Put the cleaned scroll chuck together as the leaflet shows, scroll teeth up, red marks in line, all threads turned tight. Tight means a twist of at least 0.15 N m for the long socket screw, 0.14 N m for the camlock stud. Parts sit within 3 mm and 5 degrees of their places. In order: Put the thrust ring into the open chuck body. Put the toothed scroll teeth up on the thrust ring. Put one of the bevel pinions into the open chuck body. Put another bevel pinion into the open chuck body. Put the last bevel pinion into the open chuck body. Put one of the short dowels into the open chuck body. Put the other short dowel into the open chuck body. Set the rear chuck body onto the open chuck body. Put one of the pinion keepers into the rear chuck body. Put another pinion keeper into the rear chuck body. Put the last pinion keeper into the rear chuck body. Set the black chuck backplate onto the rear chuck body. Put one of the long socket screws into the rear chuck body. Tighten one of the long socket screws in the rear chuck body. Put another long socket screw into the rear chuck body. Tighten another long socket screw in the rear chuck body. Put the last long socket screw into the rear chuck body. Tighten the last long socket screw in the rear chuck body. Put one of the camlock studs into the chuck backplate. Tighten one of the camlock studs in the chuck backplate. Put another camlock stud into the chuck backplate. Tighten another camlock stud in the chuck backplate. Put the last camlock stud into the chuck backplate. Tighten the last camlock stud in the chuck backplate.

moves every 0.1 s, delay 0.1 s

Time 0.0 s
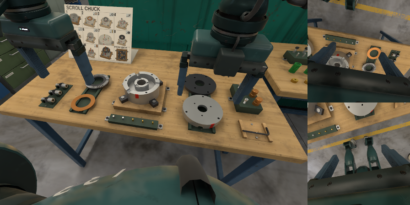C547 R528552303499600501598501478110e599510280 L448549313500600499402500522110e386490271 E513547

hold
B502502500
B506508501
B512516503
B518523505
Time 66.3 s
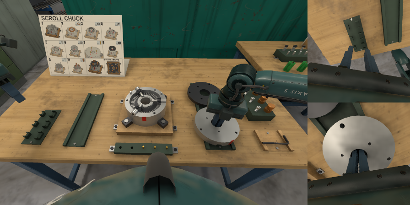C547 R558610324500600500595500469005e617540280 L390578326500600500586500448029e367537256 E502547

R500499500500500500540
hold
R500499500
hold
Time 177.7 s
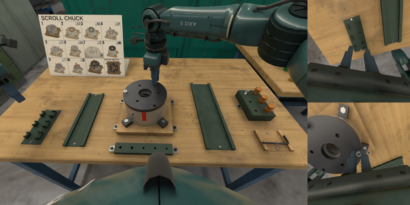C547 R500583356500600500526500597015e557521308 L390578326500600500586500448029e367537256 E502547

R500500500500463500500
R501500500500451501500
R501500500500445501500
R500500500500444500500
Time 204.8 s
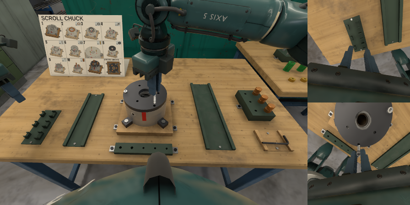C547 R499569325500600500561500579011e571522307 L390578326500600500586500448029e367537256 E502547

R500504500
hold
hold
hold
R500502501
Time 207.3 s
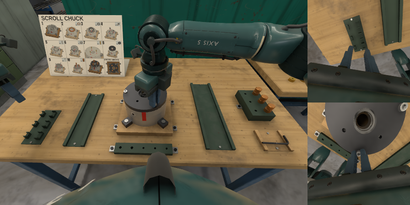C547 R499582326500600500561500579011e572528308 L390578326500600500586500448029e367537256 E502547

R500503500
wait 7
R500501500
R500498500
R500496500
R500493500
R500500500
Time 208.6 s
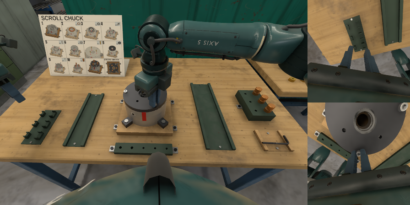C547 R499581325500600500561500579010e572528307 L390578326500600500586500448029e367537256 E502547

hold
hold
hold
hold
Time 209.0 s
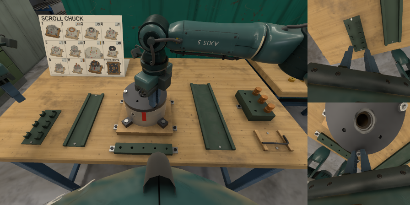C547 R499581326500600500561500579010e572528307 L390578326500600500586500448029e367537256 E502547

hold
R500500500500509499500
R500500500500522499500
R500500500500538500500
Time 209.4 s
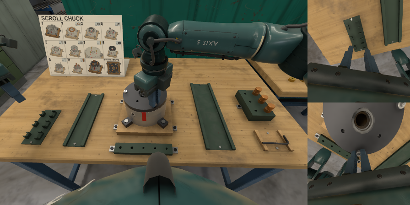C547 R499582326500600500577500564010e572528307 L390578326500600500586500448029e367537256 E502547

R500500500500552500500
R500500500500559500500
R500500500500560500500
R500500500501560499500
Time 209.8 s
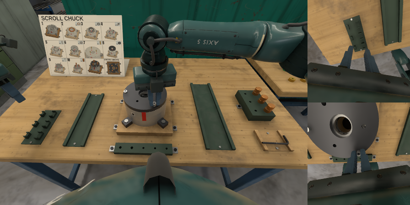C547 R499582326500600500600500496010e572527307 L390578326500600500586500448029e367537256 E502547

R500500500501561499500e499492499
R499500500500561500500
R499500500500560500500
R499500500500560500500
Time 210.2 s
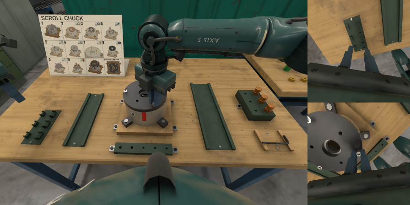C547 R499581326500600500559500419010e572524307 L390578326500600500586500448029e367537256 E502547

R499500500501561500500
R499501500501561499500e498491499
R499501500500561500500
R499501500500560500500
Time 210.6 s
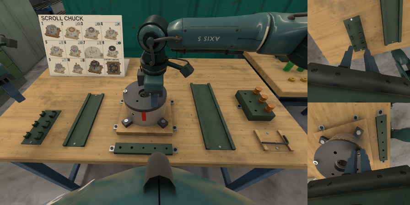C547 R499582326500600500475500403010e571522307 L390578326500600500586500448029e367537256 E502547

R499501500500561500500
R499501501501561500500
R499501501501561499500
R499501501500560499500e497490498
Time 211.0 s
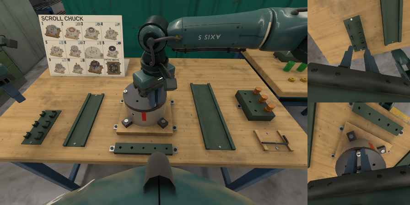C547 R499582326500600500409500459010e571519306 L390578326500600500586500448029e367537256 E502547

R499501501500561500500
R499501501501561500500
R500501501501561499500
R500501501500560499500
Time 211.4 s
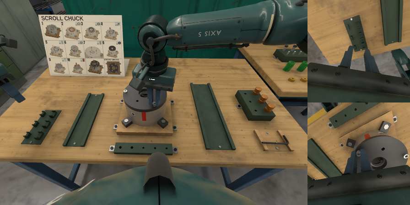C547 R499582326500600500410500544011e570515305 L390578326500600500586500448029e367537256 E502547

R500501501500561499500
R500501501501560499500e496488497
R500501501501556499500
R500501501500536500500
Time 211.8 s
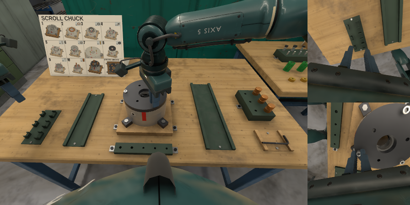C547 R499582326500600500483500598011e569511304 L390578326500600500586500448029e367537256 E502547

R500501500500514500500
hold
hold
R500501500500490500510
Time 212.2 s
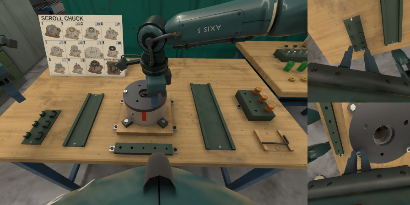C547 R499582326500600500488500599011e569510304 L390578326500600500586500448029e367537256 E502547

R500501500500478500500
R500501500500463500500
R500500500500451501500
R500500500500445500500
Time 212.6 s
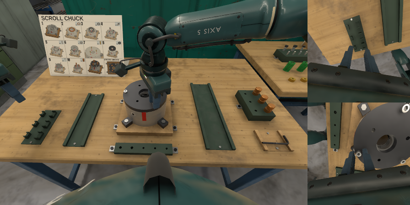C547 R499582326500600500443500582021e570513305 L390578326500600500586500448029e367537256 E502547

R500500500500443500500
R500501500500443500500
R500500500499443500500
R500500500499443500500e501505501
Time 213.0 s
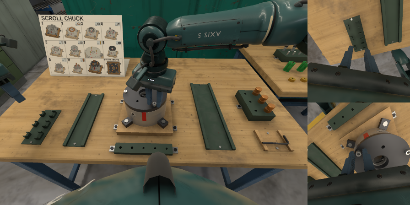C547 R499582326500600500401500513021e570517306 L390578326500600500586500448029e367537256 E502547

R500500500500444501500
R500501500500444501500
R500501500500444500500
R500500501500444500500
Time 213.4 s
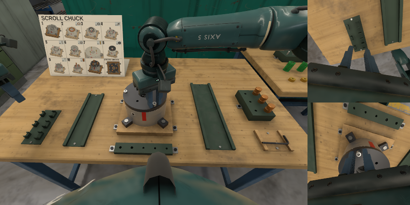C547 R499582326500600500423500436021e571520306 L390578326500600500586500448029e367537256 E502547

R500500500499444500500
R500500500499444501500
R500500500500444501500
R500500500500444501500
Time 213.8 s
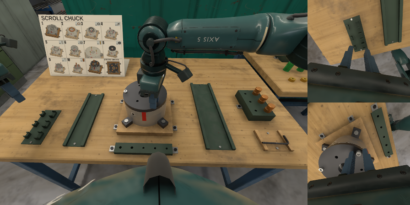C547 R499582326500600500495500400021e572523307 L390578326500600500586500448029e367537256 E502547

R500500500500444500500e501502500
R500500500500443500500
R500500500500443500500
R500500500499444500500 L500500500
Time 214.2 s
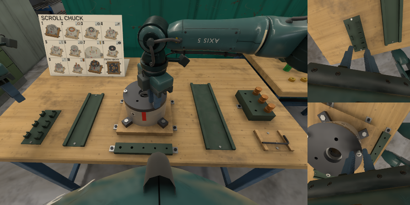C547 R499582326500600500570500429021e572525307 L390578326500600500586500448029e367537256 E502547

R500501500499444500500
R500500500500443501500
R500500500500443501500
R500500500500444500500
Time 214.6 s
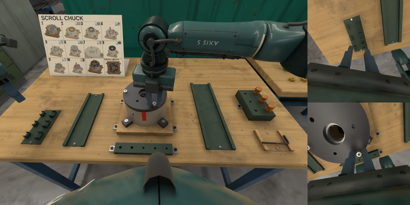C547 R499582326500600500600500503021e572527307 L390578326500600500586500448029e367537256 E502547

R500501500500444500500
R500500500500443500500e500500500
R500500500500447500500
R499500500500467500500
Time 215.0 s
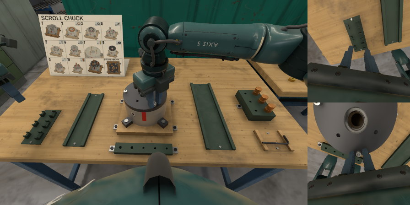C547 R499582326500600500567500574021e572528307 L390578326500600500586500448029e367537256 E502547

R500500500500488500500
R500500500
R500500500500500500500
hold
R500500500500501500480
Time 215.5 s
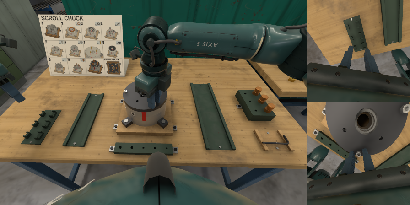C547 R499582326500600500558500581021e572528308 L390578326500600500586500448029e367537256 E502547

R500500500500510500500
R500500500500521500500
R500500500500536500500
R500500500500549500500
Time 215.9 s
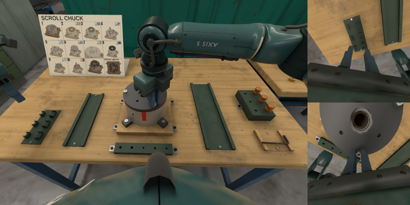C547 R499582326500600500579500561012e572528307 L390578326500600500586500448029e367537256 E502547

R500500500500556500500
R500500500500556500500
R500500499500555500500
R500500499500556499500e500492499
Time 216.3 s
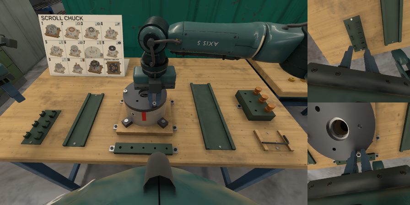C547 R499582326500600500596500473012e572527307 L390578326500600500586500448029e367537256 E502547

R499500499500557499500
R499500500500556499500
R499500500500556500500
R499500500500556500500
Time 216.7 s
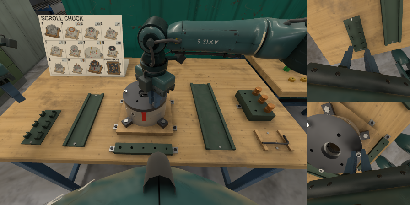C547 R499582326500600500554500416012e572525307 L390578326500600500586500448029e367537256 E502547

R499500500500556500500
R499500500501556500500
R499500500501556500500e499492499
R499500500500557499500
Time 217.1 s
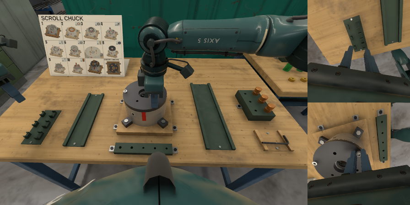C547 R499583326500600500476500403012e572523307 L390578326500600500586500448029e367537256 E502547

R499500500500557499500
R499500501501556500500
R499500501501556500500
R499500501501556500500
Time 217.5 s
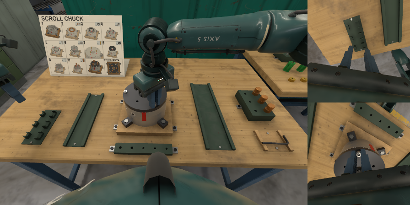C547 R499583326500600500412500452012e571520306 L390578326500600500586500448029e367537256 E502547

R499500501501557499500e497490498
R499500501501556499500
R500500501501556499500
R500500501500556500500
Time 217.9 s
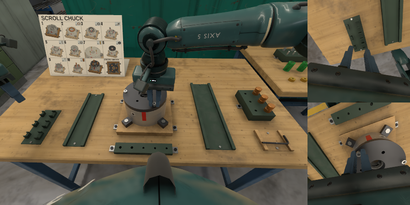C547 R499583326500600500405500533012e570516306 L390578326500600500586500448029e367537256 E502547

R500500501500556500500
R500500501501556499500e496488497
R500500501501557499500
R500500501500553499500
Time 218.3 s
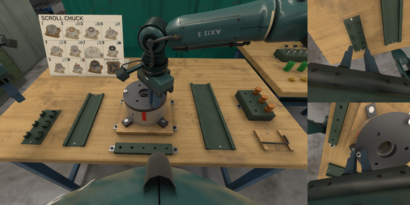C547 R499582326500600500469500595012e569512305 L390578326500600500586500448029e367537256 E502547

R500500501500534500500
hold
R500500500500502500500
hold
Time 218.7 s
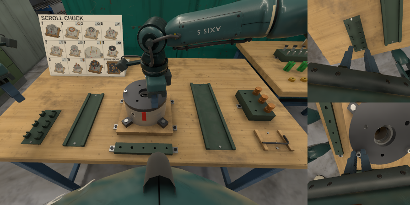C547 R499582326500600500488500599012e569511304 L390578326500600500586500448029e367537256 E502547

hold
R500500500500490500510
R500500500500478500508
R500500500500463500500
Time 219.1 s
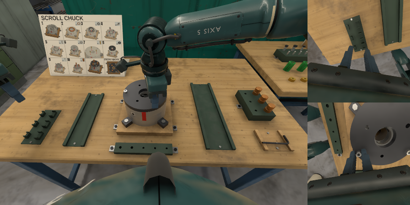C547 R499582326500600500467500594020e569512304 L390578326500600500586500448029e367537256 E502547

R500500500500451500500
R501500500500446500500
R500501500500444501500
R500501500499443500500
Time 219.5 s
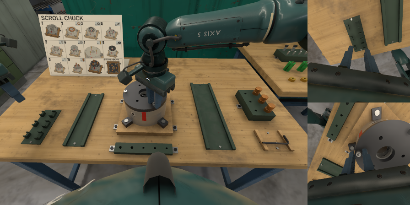C547 R499582326500600500414500552020e570516305 L390578326500600500586500448029e367537256 E502547

R500500500500443500500
R500500500500444500500e501505501
R500500500500445501500
R500500500500444501500
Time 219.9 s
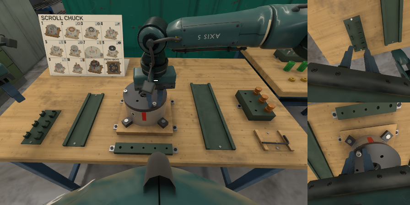C547 R499582326500600500407500462020e571519306 L390578326500600500586500448029e367537256 E502547

R500500500500443500500
R500500500500444500500
R499500500499444500500
R500500500499444500500
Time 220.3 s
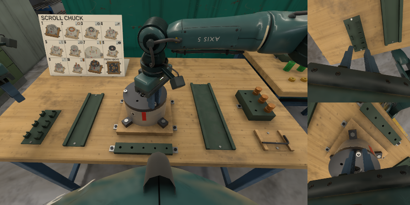C547 R499582326500600500465500406020e571522307 L390578326500600500586500448029e367537256 E502547

R500500500500443500500e500504501
R500500500500444501500
R500500500500444501500
R500501500499444500500
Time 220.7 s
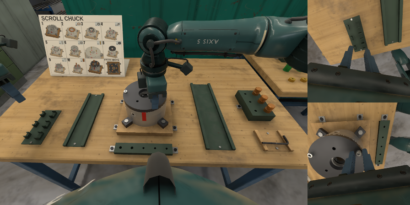C547 R499583326500600500536500407020e572525307 L390578326500600500586500448029e367537256 E502547

R500500500500443500500
R500500500500443500500
R501500500500444500500
R500500500499444500500e500501500
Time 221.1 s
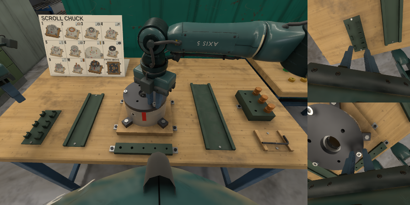C547 R499583326500600500596500473020e572527307 L390578326500600500586500448029e367537256 E502547

R500500500499444501500
R499500500500444501500
R500500500500443500500
R500500500500444500500
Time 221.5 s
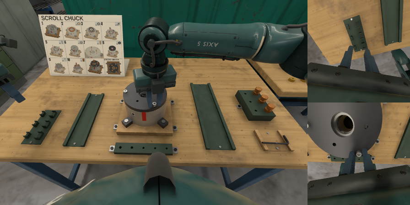C547 R499583326500600500590500543020e572528307 L390578326500600500586500448029e367537256 E502547

R500500500500447500500
R500500500500467500500
R500500500500487500500
hold
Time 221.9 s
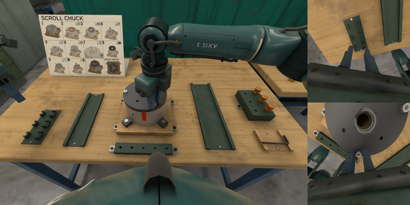C547 R499583326500600500558500582020e572529308 L390578326500600500586500448029e367537256 E502547

hold
R500500500500510500480
R500500500500522500500
R500500500500537500500
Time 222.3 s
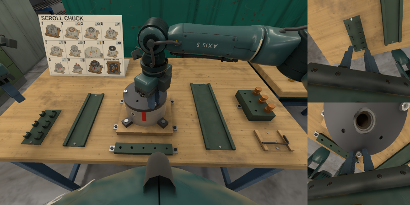C547 R499583326500600500569500572013e572529308 L390578326500600500586500448029e367537256 E502547

R500500500500549500500e501494499
R500500500500555500500
R500500500500556499500
R500500500500556499500
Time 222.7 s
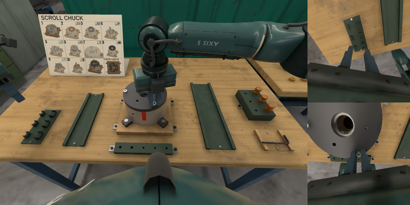C547 R499582326500600500600500505012e572527307 L390578326500600500586500448029e367537256 E502547

R500500500500556500500
R499500500500556500500
R499500500500557500500
R499500500501556500500
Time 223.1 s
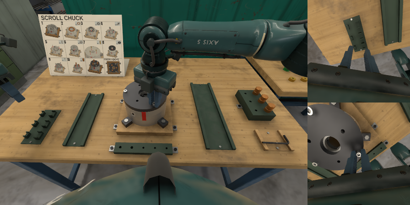C547 R499582326500600500571500429012e572526307 L390578326500600500586500448029e367537256 E502547

R499500500501556499500e500492499
R499500500500557499500
R499500500500556500500
R499500500501556500500
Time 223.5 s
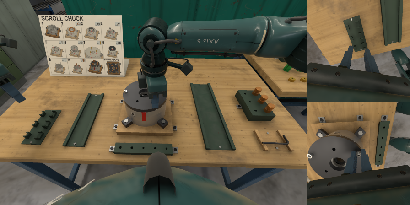C547 R499583326500600500486500401012e571523307 L390578326500600500586500448029e367537256 E502547

R499500500501556500500
R499500500501556500500e498492499
R499499501500556500500
R499499501500556500500
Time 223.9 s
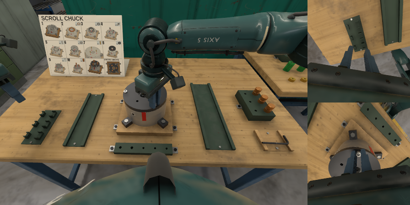C547 R499583326500600500424500435012e571521307 L390578326500600500586500448029e367537256 E502547

R499499501501556500500
R499499501501557499500
R499499501501557499500
R500499501501556500500e497490498
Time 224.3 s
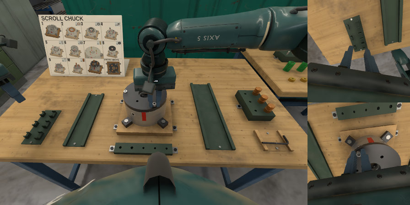C547 R499583325500600500402500522012e571518306 L390578326500600500586500448029e367537256 E502547

R500499501501557500500
R500499501500557499500
R500499501500556499500
R500499501501557499500
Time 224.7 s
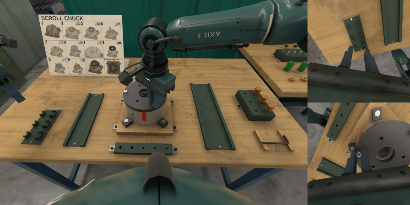C547 R499583326500600500450500587012e570514305 L390578326500600500586500448029e367537256 E502547

R500499501501553499500e496487497
R500499500500534500500
R500499500500513500500
hold
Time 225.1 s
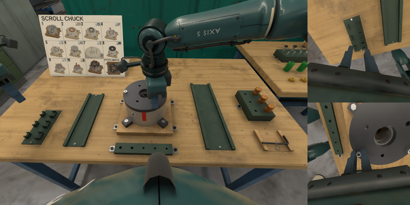C547 R499583326500600500488500599012e569511304 L390578326500600500586500448029e367537256 E502547

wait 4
R500498500
hold
hold
R500498500500490500510
R500498500500478500508
R500498500500464500500
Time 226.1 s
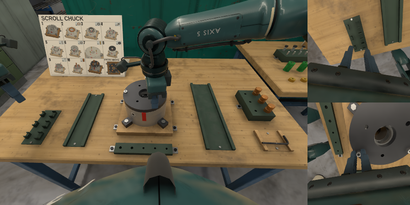C547 R499583326500600500473500596020e569512305 L390578326500600500586500448029e367537256 E502547

R500500500500452500500
R500501500500445500500
R500501500499444500500
R500500500499444500500
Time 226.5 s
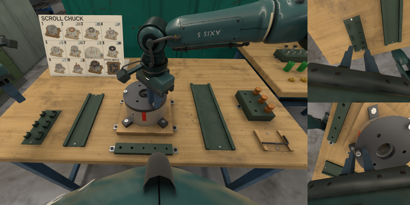C547 R499583326500600500414500551020e570516306 L390578326500600500586500448029e367537256 E502547

R500500500500444501500
R500500500500443501500
R500500500500444500500
R500500500500444500500
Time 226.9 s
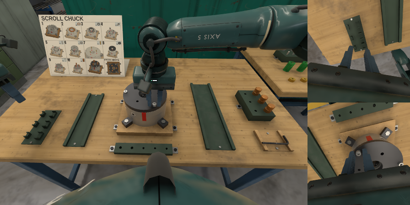C547 R499582326500600500404500472020e571520306 L390578326500600500586500448029e367537256 E502547

R500500499500444500500
R500500500500443501500e502503500
R500500500499444500500
R500500500499444500500
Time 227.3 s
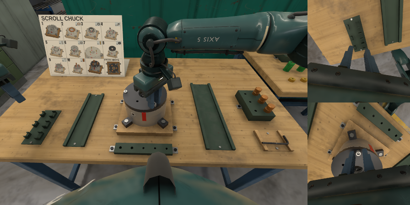C547 R499582326500600500456500410020e571522307 L390578326500600500586500448029e367537256 E502547

R500500500500444501500
R500500500500445501500
R501500500500444500500
R500500500500443500500
